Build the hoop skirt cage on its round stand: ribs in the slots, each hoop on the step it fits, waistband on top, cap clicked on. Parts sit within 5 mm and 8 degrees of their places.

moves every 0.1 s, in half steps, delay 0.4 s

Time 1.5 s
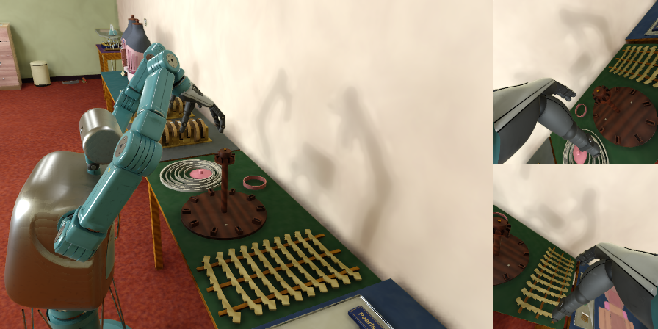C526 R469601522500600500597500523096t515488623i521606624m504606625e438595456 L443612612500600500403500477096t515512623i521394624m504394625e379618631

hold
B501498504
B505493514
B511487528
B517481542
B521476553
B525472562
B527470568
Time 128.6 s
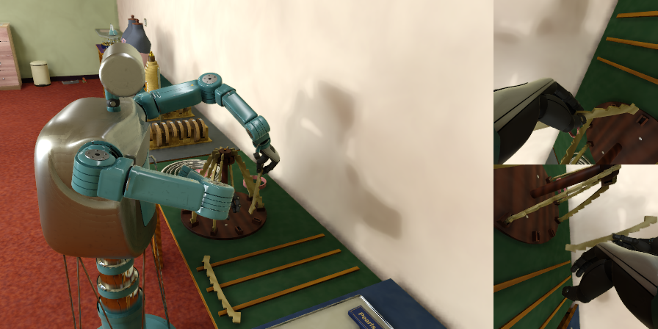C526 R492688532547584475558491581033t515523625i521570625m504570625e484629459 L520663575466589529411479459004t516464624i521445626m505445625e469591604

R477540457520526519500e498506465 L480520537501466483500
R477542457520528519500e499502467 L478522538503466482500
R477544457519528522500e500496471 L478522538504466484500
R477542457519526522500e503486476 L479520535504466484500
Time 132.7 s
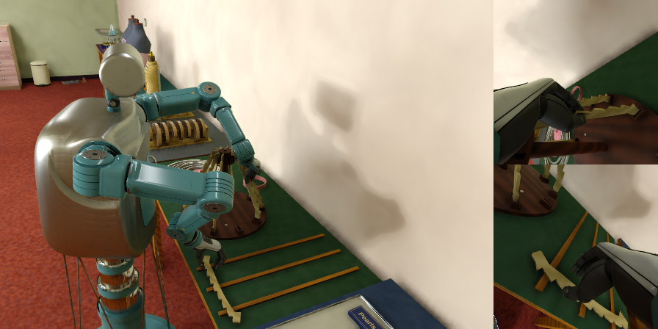C526 R477725508499600499594501535033t515523625i521570625m504570625e485623462 L509684594480596518449506414004t516464624i521445626m505445625e465603612

R500524500496498501500e494524495 L498514501
R499522498e493524492 L500516500
R500516500498500501500t500504500i500498500m500498500e493522490 L500516500
R500510500t500506500i500496500m500496500e494516493 L500518500
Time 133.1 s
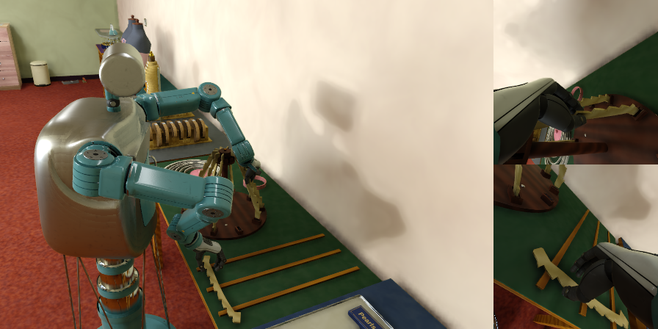C526 R477728508499600495594503535033t515523625i521570625m504570625e484628460 L509685594481596520449507415004t516464624i521445626m505445625e466603612

R500506500t500506500m500496500 L500518500
Rt500505500i500496500m500496500 L502512499
Rt500505500i500496500m500495500 L499506498
Rt500500499i500499500m500501500
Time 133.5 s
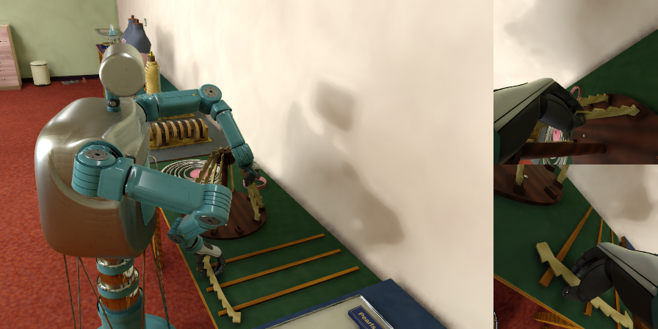C526 R477732508498600493594504535030t515525625i521569625m504569625e483632459 L509688594481596520449508415004t516464624i521445626m505445625e466605611

Rt500506498i500498499m500499499
Rt501513496i500494498m500497498
Rt501518495i500490497m500494498
Rt501516495
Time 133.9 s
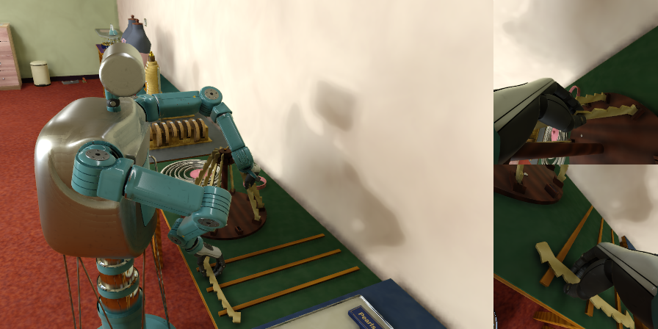C526 R477732508499600493594504535022t515528625i521565625m504565626e483633459 L509691594481596520449508415004t516464624i521445626m505445625e467607611

hold
Lt500499500
R500496500 Li500501500
R500490500e500502487 L502498499t500501500i500499500m500499500
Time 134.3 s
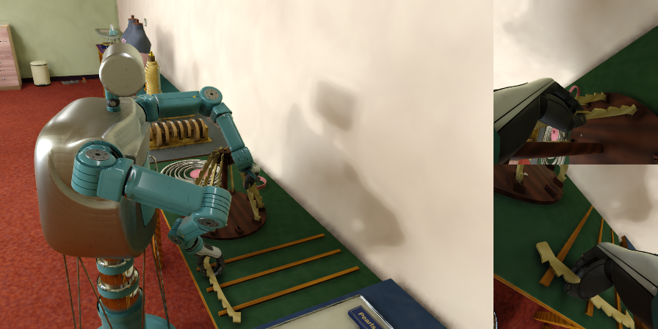C526 R477732508498600493594504535020t515531624i521565625m504566625e483633459 L509691594481596520449508415004t516464624i521445626m505445625e467607611

R500476500e503500474 Lt500501500i500498500m500498500
R500462500e503494468 L502496499t500502500i500497500m500497500
R502452501499498498500e504488470 L502492499t500503500i500497500m500497500
R504448505497496497500e505488474 L502486499t500505500i500493500m500494500
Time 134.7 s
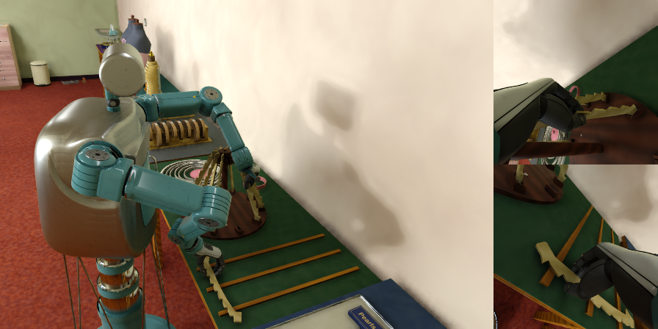C526 R477732508498600493594504535020t515531624i521565625m504566625e483633458 L509691594481596520449507415004t516464624i521445626m505445625e467607611

R508454512492492494500e503492489 L505470494t500503500
R513460521490486493500e503492503 L510454491i500496500
R517464528486482489500e502494514 L514442485501504502500
R518468532484478488500e502496520 L514442475499508504500
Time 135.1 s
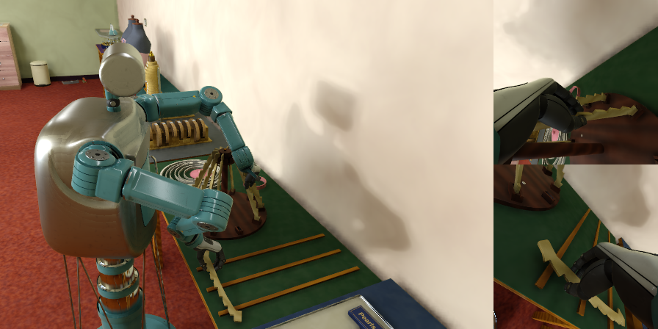C526 R477723508499600493593503536020t515531624i521565625m504566625e484631451 L510689594481596520449507415010t515467624i521442626m505442625e467606611

R520468534482478489500e501494525 L510446457498516509500
R520468534482478489500e503484532 L506454444498524513500
R520468534484478488500 L505456432498532515500
R520468534484478488500 L502460429497534518500
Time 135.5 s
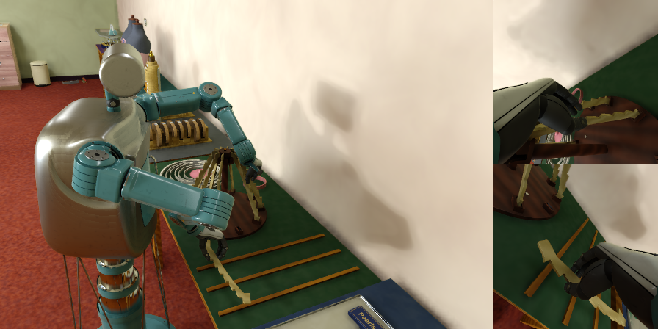C526 R480715513507599485589501546020t515531624i521565625m504566625e485629453 L512679591481596520447507416017t515469624i521437626m505437625e467599610

R520468534483478486500 L503460426497534518500
R518470534484478488500t501514496m501493497 L503460426497534518500e510474464
R520470532484478488500e498482528 L503460426497534518500e509474460
R520468532484478488500e497494518 L503460426497534518500e509478460
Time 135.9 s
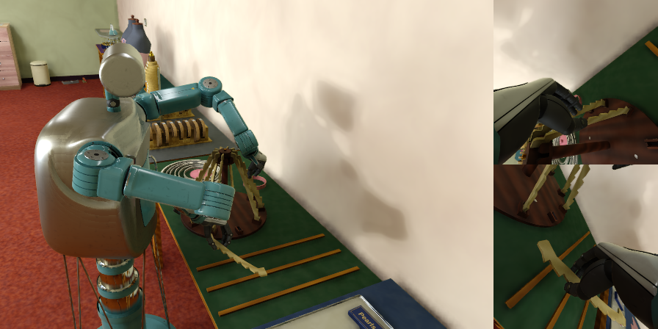C526 R485708519519595475580500560020t515531624i521565625m504566625e485624461 L513669579476594523431500427017t515469624i521437626m505437625e469594604

R520470532484478488500e496500516 L503460426496534516500e509482460
R518470534484478488500e496502516 L503462426494534516500e508484458
R520468532483478486500e496500516 L503462426495534518500
R519470530483478486500e498500513 L504460428497534518500
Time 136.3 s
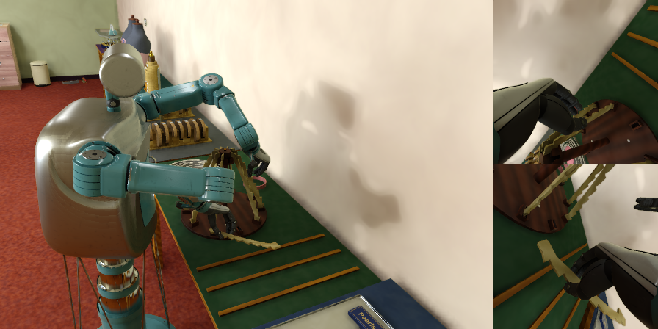C526 R490701526532589467569501572020t515531624i521565625m504566625e485620467 L513660563470591528416488447017t515469624i521437626m505437625e471589595

R520470532484478488500e498502513 L504460428496534516500
R520470532484478488500e496502514 L505464432496534516500
R520468532484478488500e496500514 L509474447499534517500
R520468532484478488500e495502512 L514486469501534516500
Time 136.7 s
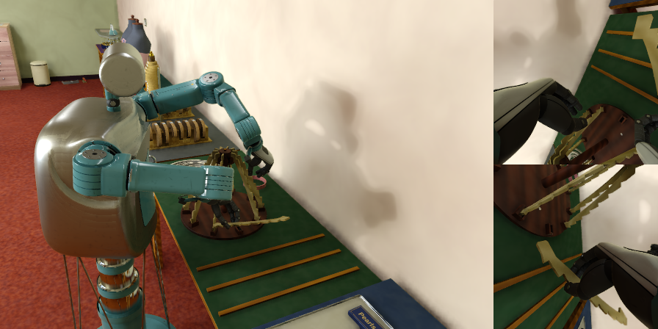C526 R495694533546581463557505582020t515531624i521565625m504566625e484620470 L514652548466588534408476470017t515469624i521437626m505437625e473586586

R519470530484478488500e497504511 L521500494501534516500
R521470529483478486500e497502511 L529510512503536516500
R522470531483478486500e496502514 L531516522505536515500
R519470530484478488500e495502512 L530516524505534515500
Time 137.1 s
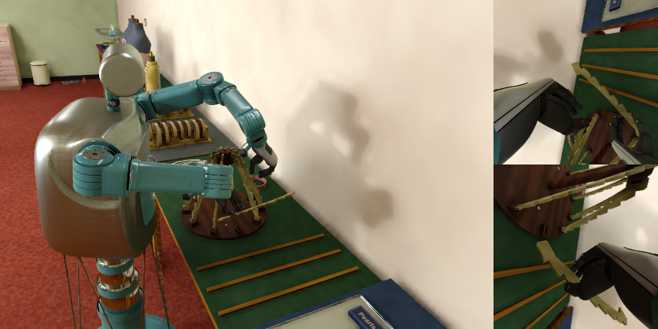C526 R499687540558572462544511589020t515531624i521565625m504566625e484620473 L516645535465584541407464495017t515469624i521437626m505437625e474585577

R517472528485480490500e497504509 L527516521505532515500
R517476524486482489500e496508507 L524512518504528513500
R511484516491488492500e497510503 L517510514502520508500
R507490508496494495500e498508501 L510504507501512504500
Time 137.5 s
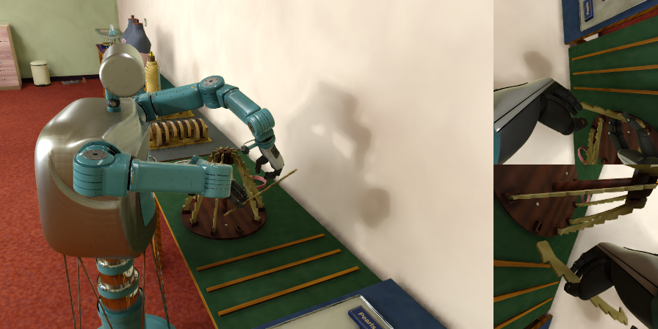C526 R504680546571561464531519593020t515531624i521565625m504566625e483621476 L522647538467579552414453517017t515469624i521437626m505437625e475589576

R501496504498496499500e499506498
Rt502514496 L500500500
R500500500500500500500
hold
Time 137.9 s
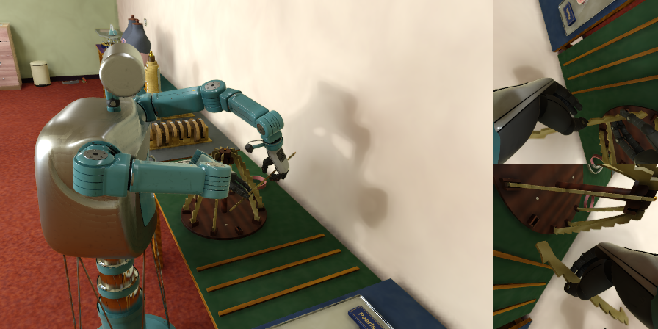C526 R507675551578554468522525594020t515531624i521565625m504566625e482622476 L526649542471575559422445531017t515469624i521437626m505437625e476591576

L501500502
L501502504
L498508507499500502500
L495518518494502508500
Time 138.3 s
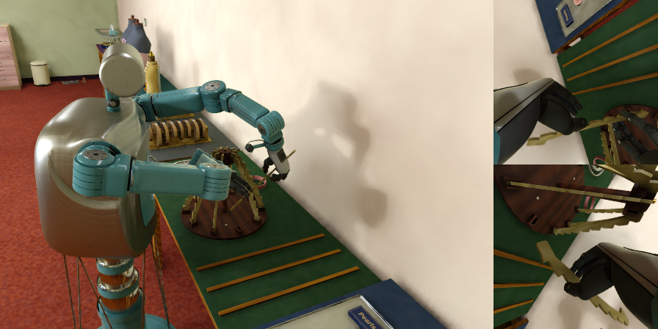C526 R508675551579553468521526594020t516531624i521565625m504566625e482623476 L526649542471575560423445532017t515469624i521437626m505437625e476591576

L493528527492504509500
L491534532494502508500
L488534531495502506500
L485530527
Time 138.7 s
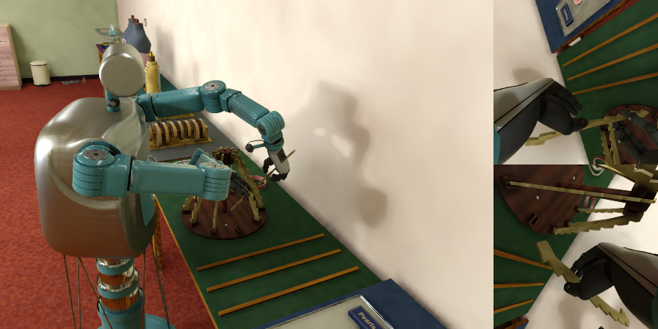C526 R507675551579553468521526594020t516531624i521565625m504566625e482623476 L526650543470575559423444532017t515469624i521437626m505437625e476592578

L486526523t500497500i500504500m500503500
L492518515t500495500i500506500m500505500
L496510507t500495500i500506500m500505500
L499504502t500495500i500507500m500505500
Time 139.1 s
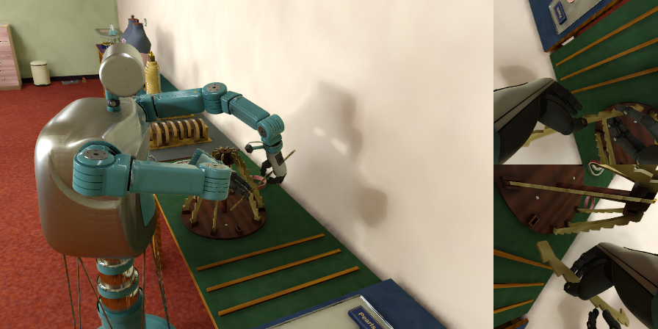C526 R507675551579553468521526594020t516531624i521565625m504566625e482623476 L524657550467576556427442536017t515469624i521437626m505437625e475596586

Lt500496500i500506500m500505500
Lt500496500i500506499m500505500
Lt500499500i500503499
Lt500497499i500504499m500500499
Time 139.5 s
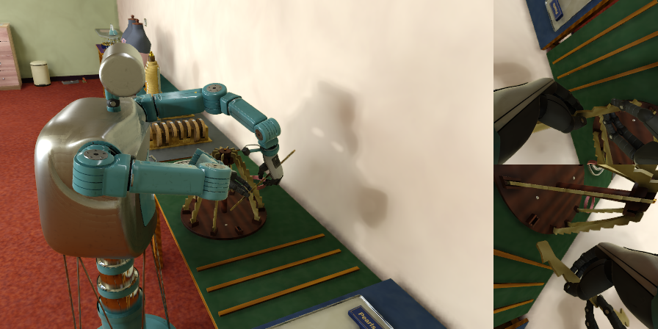C526 R508675551579553468521526594020t516531624i521565625m504566625e482623476 L522661552467576556427442536007t515465624i521443626m505442626e475597589

hold
Rt501511497i499493498m500495499
Rt500504499i500497499m500498499
R498500501t500499500i500501500m500501500e498512499
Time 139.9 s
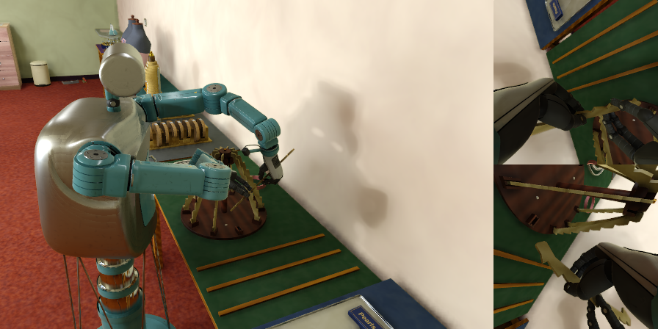C526 R507675551579553468521526594020t516531624i521565625m504566625e482623476 L522661552467576556427442536003t515464625i521446626m505446626e475597589

Rt500499500i500501500m500501500e496520495
R498498499t500498500i500502500m500502500
R494496502t500498500i500502500m500503500
R489492505t500493500i500506500m500506500e497504505
R478484509t500491500i500507500m500507500e497502509
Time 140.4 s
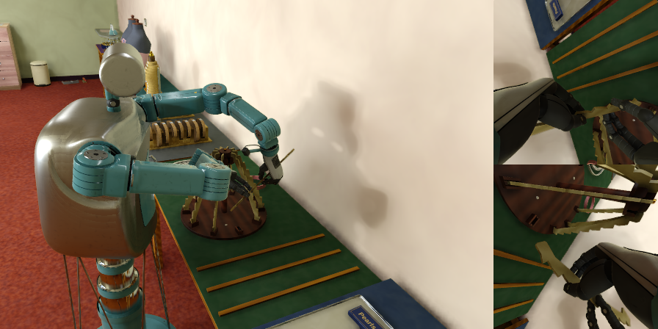C526 R507675551579553468521526594023t515529624i521566625m504567625e482625476 L522661552467576556427442536003t515464625i521446626m505445625e475597589

R467478508501502502500t500497500i500501500m499500500
R469482488506508505500m500497500 L499500502499498498500
R479492463510514507500 L493502506499494496500
R496506430514520513500m500499500 L487506512500488492500
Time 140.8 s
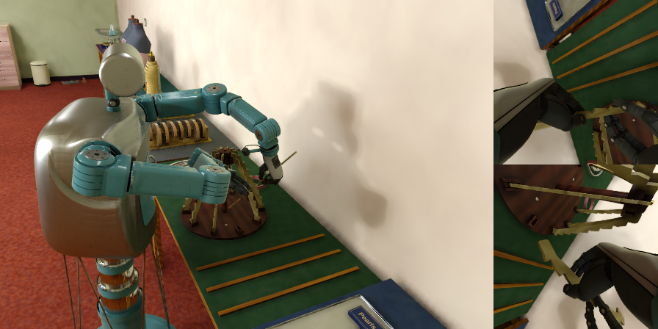C526 R505674552579553468521526594031t515525624i521570625m504572625e481626477 L522661552467576556427442536003t515464625i521447626m504445625e475597589

R508516408517524516500e521496417 L481510522500482485500
R515522395520526517500e523472408 L475512528501478481500
R517522395520528517500e520458405 L472512531500474479500
R515522394520528519500e508476400 L472512531500474479500
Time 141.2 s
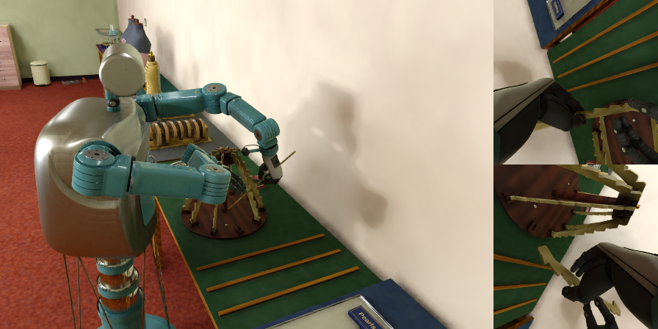C526 R500671547574558466526522594032t516523624i521570625m504570625e483626471 L521661553467577555425444534003t515464625i521447626m504445625e474597591

R515522394520528519500 L472514531500474479500
R516524393520528519500 L472514531500474479500e483490534
R516524393520528517500 L472512531500474479500e484496532
R516524393520526517500 L472512531500474479500e485498527
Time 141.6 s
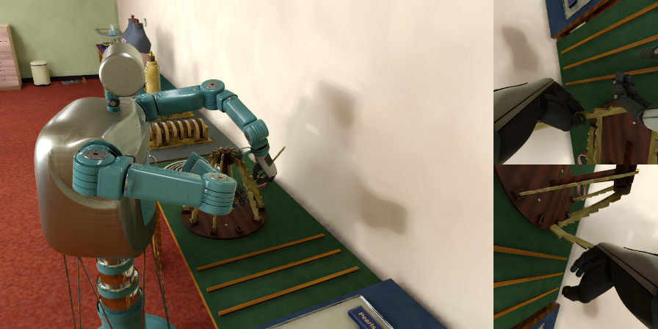C526 R502676525559572463542513590032t516523624i521570625m504570625e487620451 L516664559470581550413455520003t515464625i521447626m504445625e471595601

R516524393520526517500 L472514533501472481500e486502525
R516522393520528517500 L472514531500474479500
R514524392520528519500e434506396 L470516532500474479500
R516522393520526517500 L472514531500474479500
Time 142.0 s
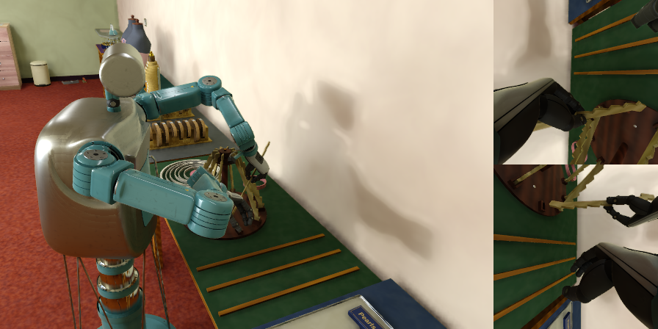C526 R505682502541584465558506581032t516523624i521570625m504570625e481623425 L510667566474586544405470503003t515464625i521447626m504445625e467595608

R516524393520526517500 L472514531501474481500
R518520397519528515500 L472514531501474481500
R520514405519528515500 L472514531500474479500
R527498423518530511500 L474518526501478483500
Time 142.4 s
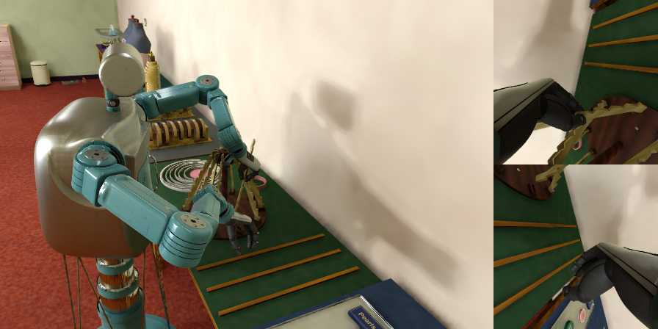C526 R508687479522593472572503569032t516523624i521570625m504570625e467623403 L504670572480590540402485484003t515464625i521447626m504445625e464596614

R536482444516532506500 L481522520502482487500
R540472459516534504500 L489528514502488491500
R542468465515534502500 L495534506
R540468472515532500500 L501534502e507514490
